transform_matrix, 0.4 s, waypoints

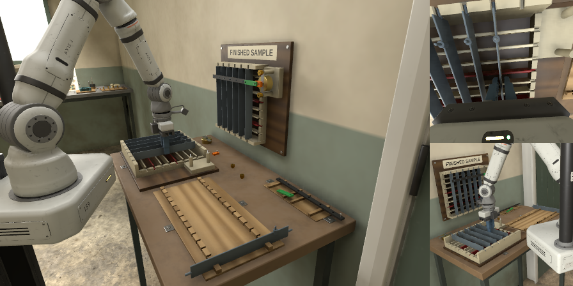R 313 338 49, 0 0 -100, 45 -90 0, 13. Base. Camera 493 -622 423, 1 94 -34, 100 -2 -3
matrix: 0.895 0.445 0.002 0.313 0.445 -0.895 0.000 0.338 0.002 0.000 -1.000 0.049; gripper: 0.013
base: 0.000 0.000 0.000

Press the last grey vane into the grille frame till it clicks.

matrix: 0.896 0.445 0.003 0.313 0.445 -0.896 -0.001 0.339 0.002 0.002 -1.000 0.056; gripper: 0.015
